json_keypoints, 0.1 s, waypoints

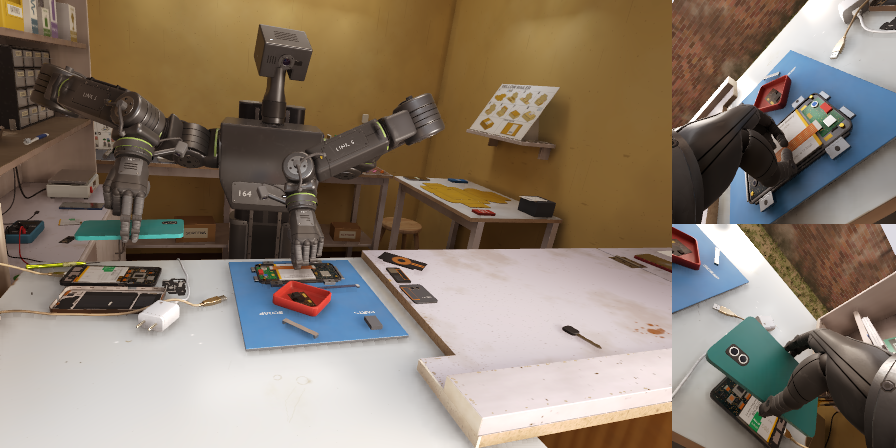R 518 -239 102, 2 -8 -100, 99 14 1, 72, tips 12 -2 105, 19 82 105, 5 83 106, -9 36 47, -19 35 43. L 469 53 16, 0 0 -100, -99 -13 0, 0, tips 15 -30 90, 16 -46 92, 5 -36 62, -8 -34 56, -18 -33 50. Base. Camera 1260 -37 375, -93 19 -31, 16 98 12
{"right": {"points": [515.9, -230.0, 221.9, 472.9, -246.0, 101.8, 564.0, -232.9, 102.7], "thumb": [11.7, -2.3, 104.8], "index": [19.3, 82.3, 105.1], "middle": [5.3, 82.5, 105.5], "ring": [-8.9, 35.8, 46.6], "little": [-18.6, 35.4, 42.8]}, "left": {"points": [469.5, 52.2, 135.5, 459.2, 51.3, 15.6, 479.0, 54.0, 15.5], "thumb": [14.8, -29.5, 90.4], "index": [16.0, -46.0, 92.1], "middle": [5.2, -36.3, 62.4], "ring": [-8.3, -33.7, 55.5], "little": [-18.3, -32.9, 50.3]}, "base": [0.0, 0.0, 0.000]}

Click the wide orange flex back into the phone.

{"right": {"points": [516.8, -228.8, 222.6, 480.3, -243.8, 102.9, 556.4, -232.2, 103.0], "thumb": [12.8, 32.6, 102.9], "index": [19.0, 64.2, 106.3], "middle": [4.9, 65.1, 105.0], "ring": [-9.0, 36.0, 46.3], "little": [-18.1, 34.7, 42.6]}, "left": {"points": [469.4, 51.0, 127.4, 459.0, 48.8, 7.4, 480.1, 51.8, 7.4], "thumb": [14.7, -35.1, 90.4], "index": [15.9, -41.8, 91.1], "middle": [5.2, -36.6, 61.5], "little": [-18.2, -32.9, 49.8]}, "base": [0.0, 0.2, 0.000]}
